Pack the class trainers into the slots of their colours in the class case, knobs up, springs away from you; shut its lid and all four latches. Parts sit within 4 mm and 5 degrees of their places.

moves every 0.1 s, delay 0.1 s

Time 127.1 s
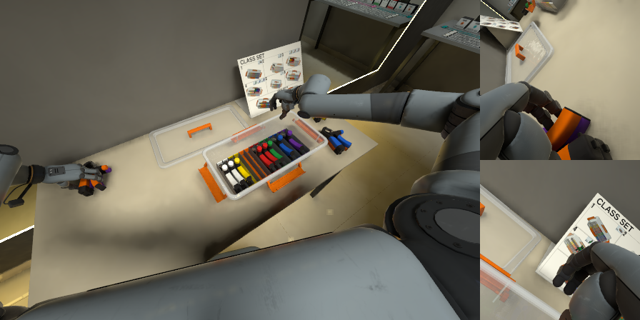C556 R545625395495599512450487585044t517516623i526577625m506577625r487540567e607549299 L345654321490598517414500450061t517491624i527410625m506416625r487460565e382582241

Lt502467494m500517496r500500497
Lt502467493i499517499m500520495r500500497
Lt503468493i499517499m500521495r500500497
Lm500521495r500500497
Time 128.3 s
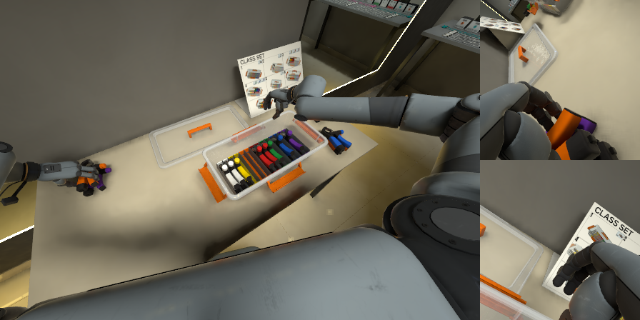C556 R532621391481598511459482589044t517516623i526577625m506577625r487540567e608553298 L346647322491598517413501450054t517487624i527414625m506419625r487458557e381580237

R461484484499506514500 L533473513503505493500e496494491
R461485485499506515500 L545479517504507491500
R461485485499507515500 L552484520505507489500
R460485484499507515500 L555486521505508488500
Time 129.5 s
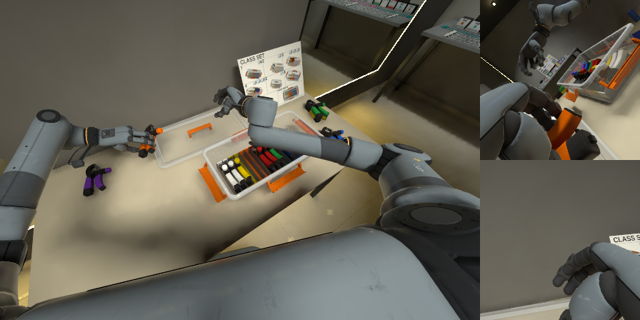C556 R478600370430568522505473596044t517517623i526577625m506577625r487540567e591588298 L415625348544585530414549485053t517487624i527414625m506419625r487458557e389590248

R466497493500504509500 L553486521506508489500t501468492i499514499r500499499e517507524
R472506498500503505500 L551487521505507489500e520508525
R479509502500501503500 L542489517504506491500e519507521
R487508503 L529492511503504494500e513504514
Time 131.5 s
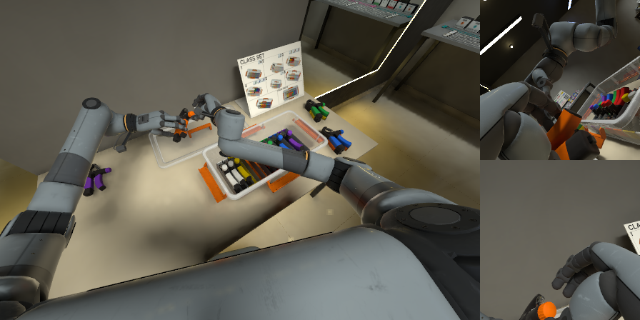C556 R459608373426562527515475596034t517521623i526571625m506572625r487540567e570600299 L441618359562573531424565501053t516487624i527414625m506419625r486457556e399593260

R485512505t500504500i500495500m500495500
R492507503t500504500i500495500m500495500
R498502501t500504500i500495500m500495500
R500500500t500504500i500495500m500495500
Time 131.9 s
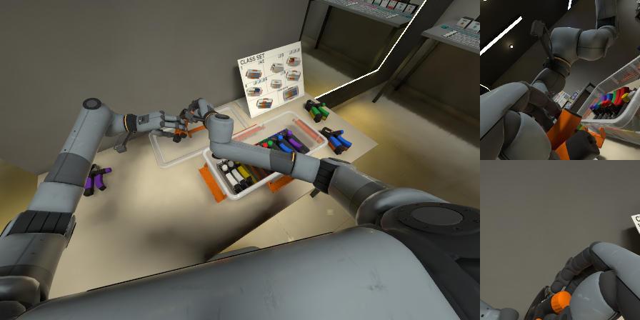C556 R454613374427562528516475596023t517525624i525565625m506565625r487540567e565601299 L441618359562573530424565501053t517487624i527414625m506419625r486457556e399593260

Rt500499500i500495500m500494500
Rt500499500i500499500m500494500
Rm500494500
Rt500502500i500498500m500499500
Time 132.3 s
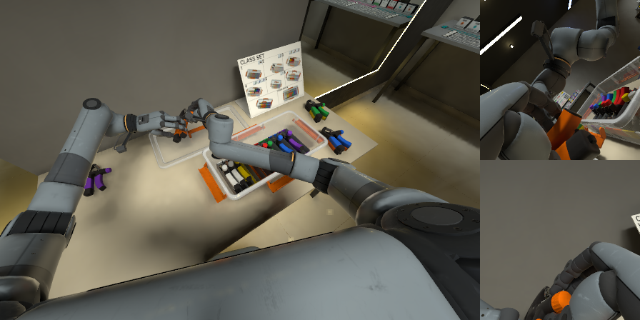C556 R454613375427562528516475596018t517525624i525561625m506558625r487540567e565601300 L441618358562573530424565501053t517487624i527415625m506420625r486457556e399593260

Rt501515497i499492498m500495497r500500499
Rt502525493i499488496m500490494r500500497
Rt503525492i499488495m500489494
Rt503526492i499486495m500488495r500500497
Rt503526491i499485495m500488494r500500497
Rt503527491r500500497 Lt501475496i500510500m500514497
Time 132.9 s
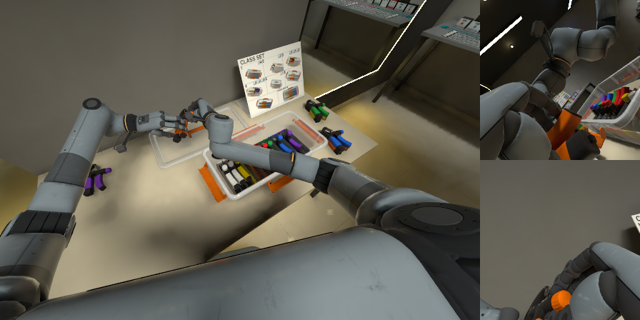C556 R454613374427562528516475596015t516528624i525560625m506557625r487540563e565601300 L441618359562573530424565501053t517487624i527415625m506420625r486457556e399593260

R500499500i499484494r500500497 Lt500492499i500503500m500505499
Rt504528490m500487494r500500497 L500498500t500500499i500499500m500499500
R500498500 L500497500t501498500
R500497500t504529489m500487493r500501498 L500496499t501496500i500499500m500499500
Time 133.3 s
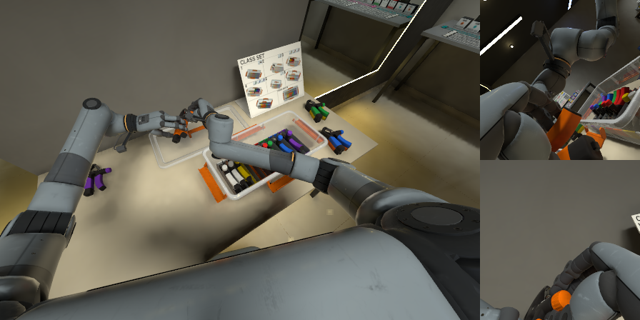C556 R454613374427562528516476596014t516528623i525561625m506557625r487540559e565601300 L441618359562572531424565501062t516494623i527412625m506418625r486457556e399593260

R500497500501500500500i499483493r500501498 L496492497t501497500i500499500m500499500
R500497500t504530488m500486492 L490487495t501501500i500495500m500495500r500501502
R502498499500500499500t504531488i498481493m500485492r500501499 L482481491t501508500i501489500m500489500r500501505
R504497498500499498500t505533487 L474481487499499501500t500513500i501488500m500486500r500501505
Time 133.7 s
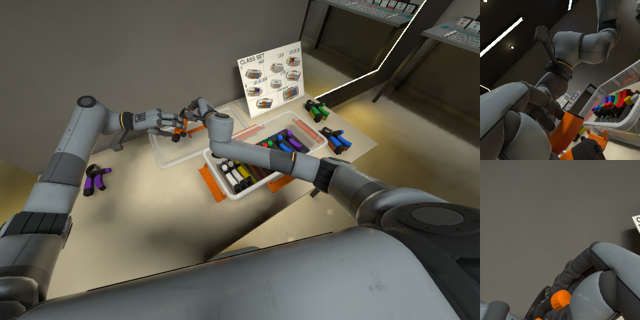C556 R454612375427562528516475596014t516528623i525560625m506557625r487541557e566601300 L438613357562572531424565501066t517494623i528408625m506414625r487458557e396592258

R513497496499496493500r500501499 L465491483498496505500t500515499i501491499m500484499r500501505
R523498494498492488500i498481492 L457504480497494508500i501494498r500501505
R532498491497489483500e538466515 L451515478495493510500m500494500r500501505e480490475
R538498490496487480500e541456515 L449520478494492511500t500501500i500496499e482488475
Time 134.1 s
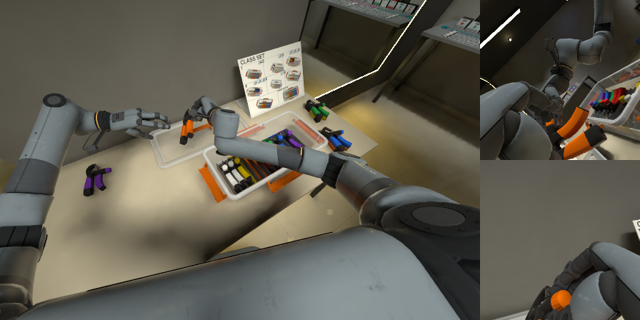C556 R461612372434572521504476597014t516528623i525560625m506557625r486543556e577592304 L421612349553579532419558494096t517510622i529398625m506397624r487459564e389588248

R540497490496486478500e538452511 L448523478494492512500i500498499e485489476
R540498490496485478500e533451508 L447524477495492512500i500499500e488489478
R539499490496485478500 L447524477495492512500
R539498490496486478500 L447523477494492513500
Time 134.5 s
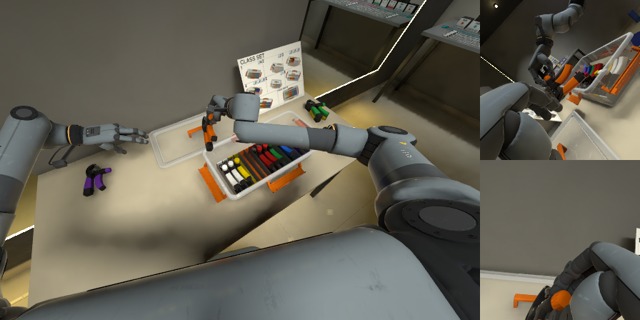C556 R479611368458590505477484596014t515528623i525560625m506557625r486543556e591572307 L397623339534589530412541479096t517511623i529396624m506396625r487460566e383584238

R539498489496486478500 L447523477494491513500
R539499489496486478500 L447523478494491512500
R537500489496487480500 L447523478494492512500
R533503489496489482500 L448524478495492513500e495491493
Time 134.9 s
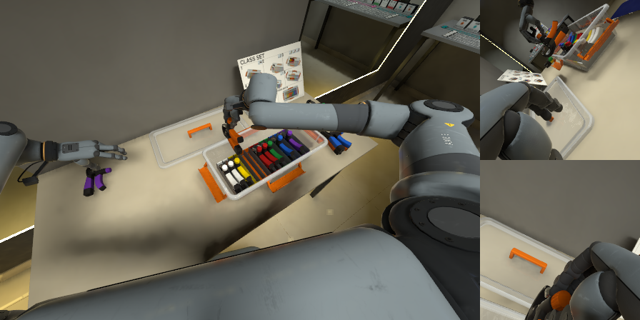C556 R497611362489599494454500589014t515528623i525560625m506557625r486543556e598558306 L372633329513596525410522464096t517511623i529396624m506396625r487460566e380581233

R525507488497492487500 L450523479495492513500
R518510487498496493500 L453521480495492511500
R511511489499498497500 L465516485496494508500
R506507493 L478510491497496506500
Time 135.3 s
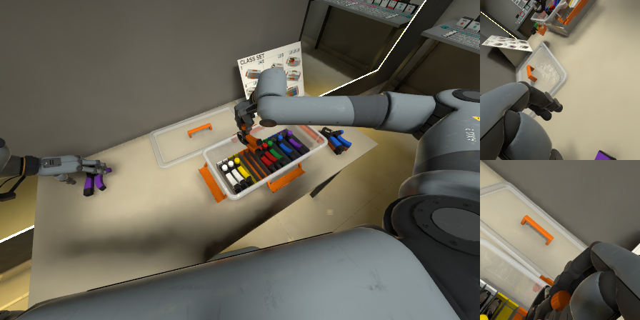C556 R508615357505599490447511584014t515528623i525560625m506557625r486543556e602555304 L350643320494598518412504452096t517511623i529397624m506396625r487460566e380579233

R503503497t507533486 L490504497
hold
L501500500
hold
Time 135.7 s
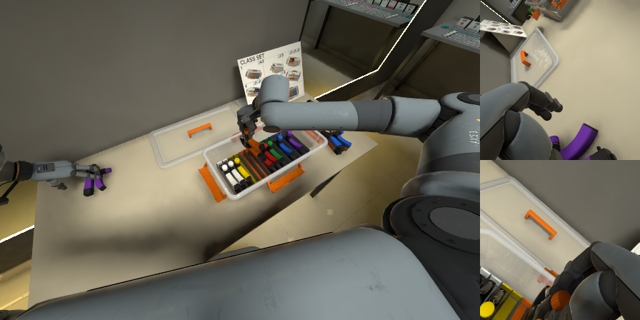C556 R509616356506599490446511584014t517528623i525560625m506557625r486543556e603555303 L346645318490598516413500450096t517511623i529397624m506396625r487460566e380579233

hold
hold
R501505500500499501500 L499508501t500491501i499506500m500504500
R502512499500499502500 L498517503
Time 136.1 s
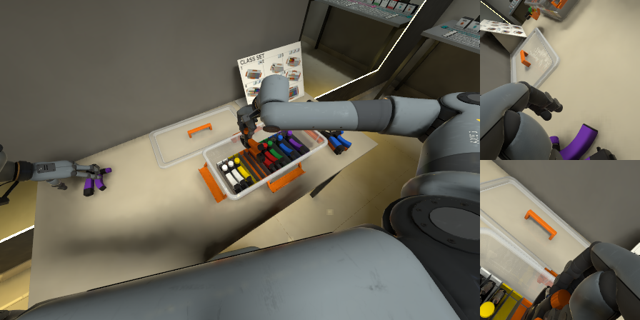C556 R509616356505599491446511583014t517528623i525561625m506557625r486543556e603555303 L346646318490598516413500450096t517510623i529397624m506396625r487460566e380579234

R504520497501499503500 L498524504i500505500m500504500
R505525495503498503500 L498527505t500495500i500505500m500504500
R504528494504499503500 L498525504t500495500i499505500m500504500
R503528494504500503500e505515492 L498518503t500495500i500505500m500504500
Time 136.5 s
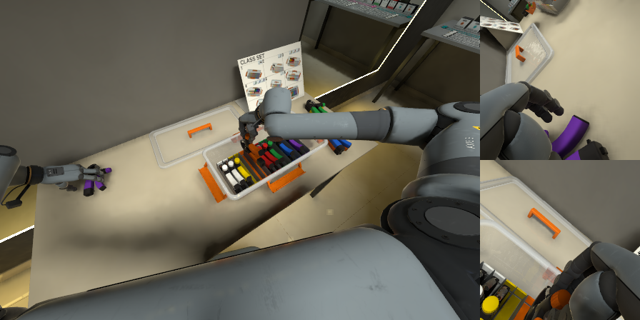C556 R511626354502600494444506582014t517528623i525561625m506557625r486543556e605561299 L345656320491598516413500450080t517500624i528406625m506401625r487460566e384583243

R503527494504500503500e505513492 L499510502t500495500i500505500m500505500
R503525495505500504500t504532487i498480491 L499504500t500495500i499505500m500505500
R502522495506499504500 Lt500495500i500505500m500505500
R503520494507497504500 Lt500496500i500499500m500505500
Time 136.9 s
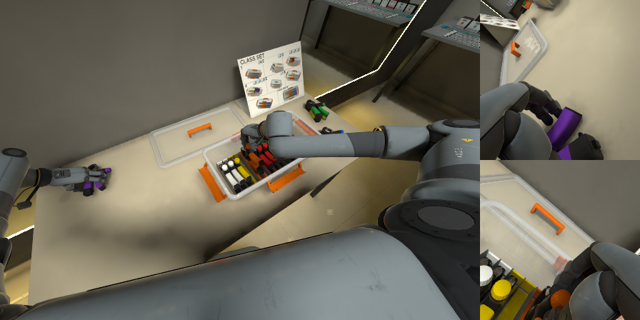C556 R512638352497600501443497582014t517528623i525561625m506557625r486543556e607568295 L344660321490598516413500450068t517494624i527411625m506407625r487460566e385584245

R503517494507496504500 Lt500501500i500499500m500505500
R502514494505496504500 Lm500505500
R501510497503497502500 Lm500505500
R500507498 Lm500505500
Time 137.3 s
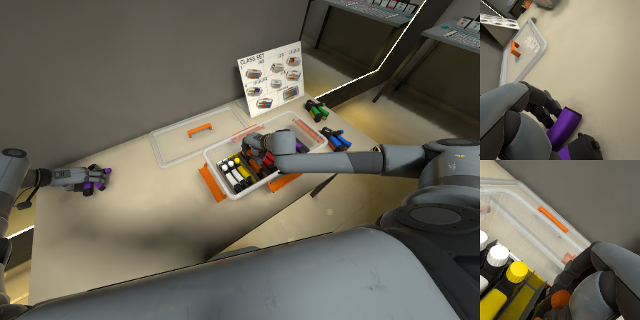C556 R513645351491599510439487579014t518528623i525561625m506556624r486543556e609573290 L344660321490598516414500450066t517495624i528410625m506413625r487460566e385584246

R500504499 Lm500505500
Lm500505500
Lt501487500i499507500m500505499r500500499
Lt501473498i499513500m500510498r500500497
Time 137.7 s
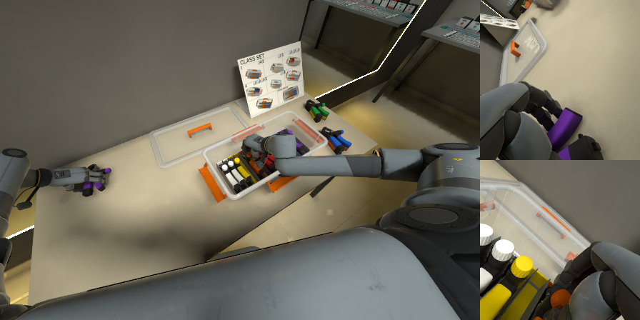C556 R513646351491599510439486578014t518528623i525561625m506556624r486543556e609574290 L344660321490598516413500450065t517496624i528410625m506418625r487460566e385584246

Lt502463494i499517499m500515496
Lm500516496r500500497
Lt503465493i499519499m500519495r500500497
Rt502532487m500486493 Li498520498m500520495r500500497
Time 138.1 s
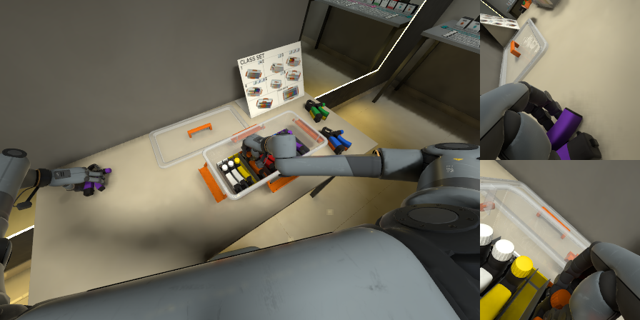C556 R513646350491599510439486578014t518528623i525561625m506556624r486543556e609574290 L344660321490598516414500450055t516488624i527414625m506418624r487459563e385584246

Lr500500497
hold
Li499516498r500499497
R500502500500500501500t501517495i499489496m500493496 L500499501
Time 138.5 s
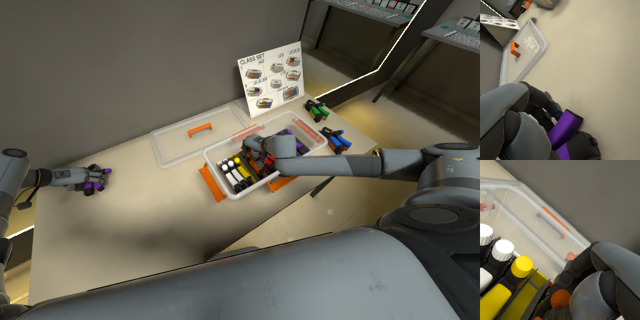C556 R513646350491599510439486578014t518528623i525561625m506556625r486543556e609574290 L344660321490598516413500450053t516488624i527416625m506420624r487459559e385584246

R500501499t501500500i500499500m500499500 L500498501
Rt500499500i500501500m500501500 L500493500t503467492r500499499
R501501500t500499500i500501500m500501500 L500484500
Rt500498500i500502500m500502500 L502474501
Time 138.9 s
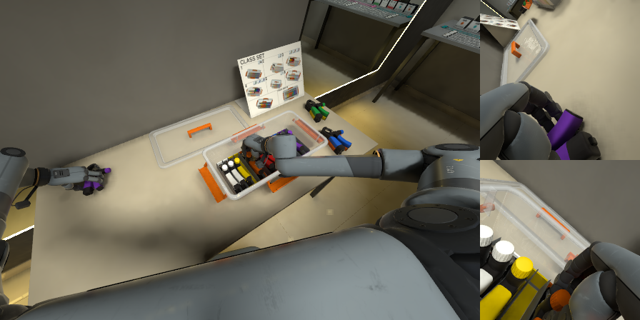C556 R513646350490599510439486578018t518526623i525563625m506558625r486543556e610574290 L345657321490598516414500450052t516488624i527417624m506421625r487458557e384583243

Rt500498500i500502500m500503500 L505464501501501499500e489488480
R501498500t499492500i501508499m500513499r500499504 L514463505502503497500e491487482
R501493499t499486500i501512499m500520499r500499505 L526469510504505494500
R502484499t499489500i501511500m500515500r500500506 L537477514505507492500
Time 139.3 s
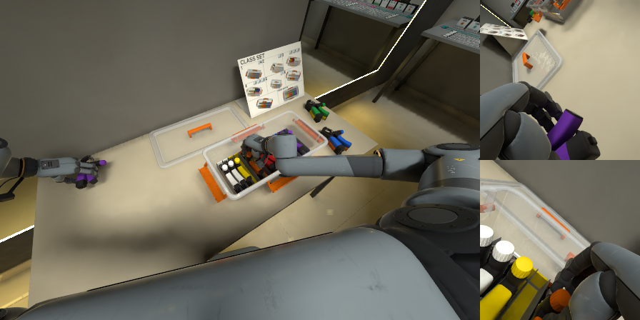C556 R513645350490599510439486578035t517519624i526571625m506570624r487542559e610573290 L351642324495598519412505454052t516488623i527417624m506421625r486458557e380579236

R503472498t500496500m500507500r500499506 L545482517506509491500
R500462498500501501500t500501500 L549485518506510490500
R493455499500503503500r500499503e504477503 L550486518506511489500
R482456502501508508500e498490506 L549486519507511489500
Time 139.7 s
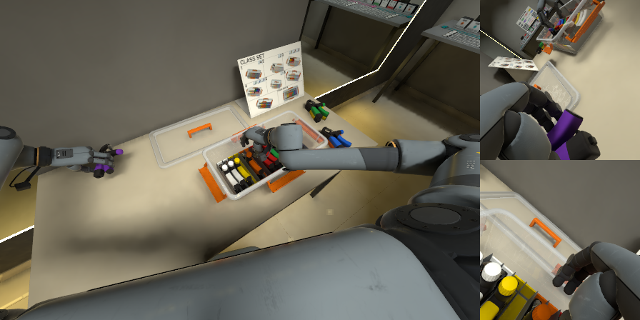C556 R512629350488599511441484579045t517515623i526577625m506577624r487541565e612564290 L372635332513595527408521468052t516488623i527417624m506421624r486458557e382582237

R467462505502513514500t500501500r500500501e490513509 L550487519507510489500e506508510
R457467507502517518500e481532513 L549488519506510489500
R453469507502519520500e472541515 L549487519506510489500
R453470507503519521500e463543515 L550487519506510489500
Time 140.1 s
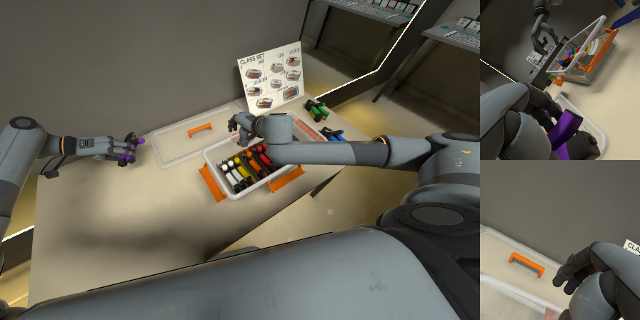C556 R494613352467592519468470590044t517516623i526577625m506577624r487541566e604575295 L395629340533589532409539486052t516488623i527417624m506421624r486458557e385586242

R452470507503519521500 L550487519507510490500
R452470507503519521500 L549487519507510490500
R451471507503519521500e441535513 L550487519507510489500
R454479508503517518500e442525511 L548488519506510489500
